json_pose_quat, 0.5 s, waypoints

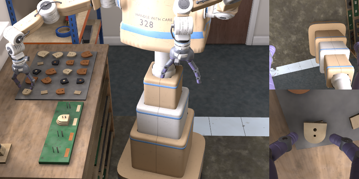R 320 -659 855, 0 -1 -100, -1 100 -1, 51, tips 0 -35 146, 0 33 147. L 412 161 1123, 0 0 -100, 0 -100 0, 126, tips 0 75 146, 0 -74 147. Base. Camera 1635 372 2022, -75 -25 -61, -29 96 -3
{"right": {"position": [0.320, -0.659, 0.855], "rotation": [0.001, -0.005, 1.000, -0.003], "gripper": 0.051, "thumb": [0.000, -0.035, 0.146], "index": [0.000, 0.033, 0.147]}, "left": {"position": [0.412, 0.161, 1.123], "rotation": [0.000, -1.000, 0.000, 0.001], "gripper": 0.126, "thumb": [0.000, 0.075, 0.146], "index": [0.000, -0.074, 0.147]}, "base": [0.000, 0.000, 0.000]}

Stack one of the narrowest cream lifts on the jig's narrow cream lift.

{"right": {"position": [0.319, -0.657, 0.833], "gripper": 0.049, "thumb": [0.000, -0.031, 0.146], "index": [0.000, 0.031, 0.147]}, "left": {"rotation": [-0.001, -1.000, 0.000, 0.000]}}
